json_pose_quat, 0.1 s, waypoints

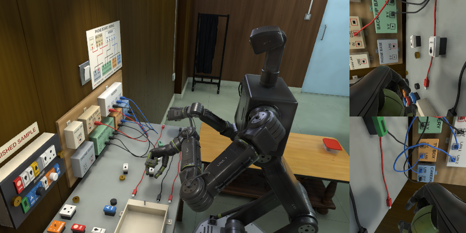R 443 -297 86, 22 -73 -64, 97 26 3, 13, tips 15 27 124, 15 66 125, 6 44 74, -10 40 66, -22 39 60. L 440 202 94, 20 72 -66, -96 27 0, 14, tips 15 -27 124, 16 -67 125, 6 -44 75, -10 -40 66, -21 -39 59. Base. Camera 241 997 794, 13 -88 -46, -98 -17 5
{"right": {"position": [0.443, -0.297, 0.086], "rotation": [0.344, 0.557, 0.715, -0.244], "gripper": 0.013, "thumb": [0.015, 0.027, 0.124], "index": [0.015, 0.066, 0.125], "middle": [0.006, 0.044, 0.074], "ring": [-0.010, 0.040, 0.066], "little": [-0.022, 0.039, 0.060]}, "left": {"position": [0.440, 0.202, 0.094], "rotation": [0.327, -0.549, 0.728, 0.249], "gripper": 0.014, "thumb": [0.015, -0.027, 0.124], "index": [0.016, -0.067, 0.125], "middle": [0.006, -0.044, 0.075], "ring": [-0.010, -0.040, 0.066], "little": [-0.021, -0.039, 0.059]}, "base": [0.000, 0.000, 0.000]}

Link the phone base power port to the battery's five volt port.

{"right": {"position": [0.419, -0.311, 0.063], "rotation": [0.302, 0.616, 0.676, -0.270], "thumb": [0.014, 0.027, 0.124]}, "left": {"position": [0.421, 0.213, 0.068], "rotation": [0.306, -0.611, 0.678, 0.272], "thumb": [0.015, -0.026, 0.124], "index": [0.015, -0.067, 0.125], "middle": [0.006, -0.043, 0.074]}, "base": [0.000, -0.001, 0.000]}
